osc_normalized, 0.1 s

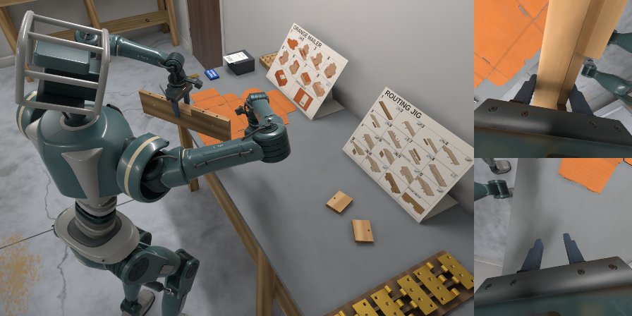R 470 -293 147, 0 -1 -100, 100 6 0, 40. L 481 62 180, 0 0 -100, -100 -7 0, 58. Base. Camera -384 -782 1064, 59 40 -70, 54 -84 -2

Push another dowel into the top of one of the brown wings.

[0.000, 0.000, 0.000, 0.000, 0.000, 0.000, 0.28, 0.000, 0.000, 0.000, 0.000, 0.000, 0.000, 0.67, -0.003, 0.019, 0.007]
